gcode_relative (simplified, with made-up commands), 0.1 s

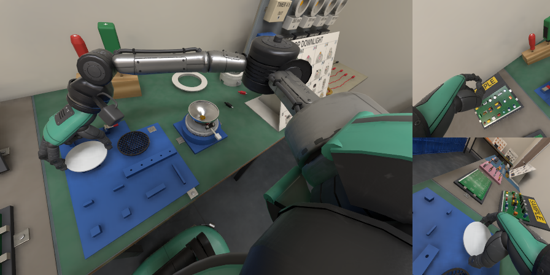R 469 36 827, 0 0 -100, 0 100 0, 81, tips 15 1 124, 24 98 125, 6 97 125, -10 41 57, -21 41 52. L 540 265 1102, 0 -1 -100, -100 0 0, 0, tips 33 -78 95, 28 -109 121, 5 -40 64, -10 -38 59, -22 -37 55. Base. Head -37 41. Camera 172 -50 1182, 42 -45 -79, -58 -80 15

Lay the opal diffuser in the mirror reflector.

T1 G91 G1 X-2.9 Y-18.7 Z10.0 A0.0 B0.0 C0.0 S66.8
